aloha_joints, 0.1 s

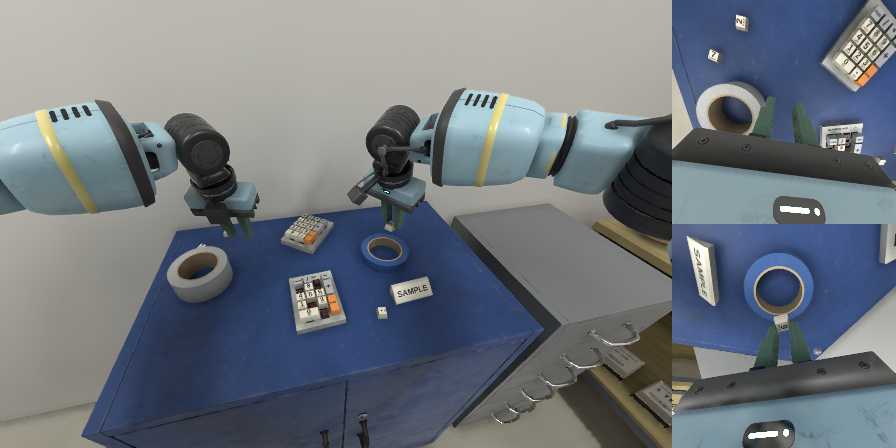R joints 132 24 -107 78 -88 86 -78, 619 -182 102, 18 -19 -97, 76 65 1, 17. L joints 131 27 -104 82 95 -77 45, 615 150 101, 21 -2 -98, -15 -99 -1, 25. Torso joints 416. Base. Camera 194 -9 436, 78 -8 -62, -11 -99 0
[2.288, 0.479, -1.822, 1.432, 1.666, -1.336, 0.787, 0.23, 2.305, 0.419, -1.867, 1.361, -1.538, 1.498, -1.367, 0.15, 0.416, 0.000, 0.000, 0.000]

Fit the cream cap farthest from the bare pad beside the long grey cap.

[2.229, 0.527, -1.797, 1.267, 1.674, -1.344, 0.467, 0.23, 2.308, 0.314, -1.848, 1.404, -1.493, 1.564, -1.046, 0.13, 0.416, 0.000, 0.000, 0.000]
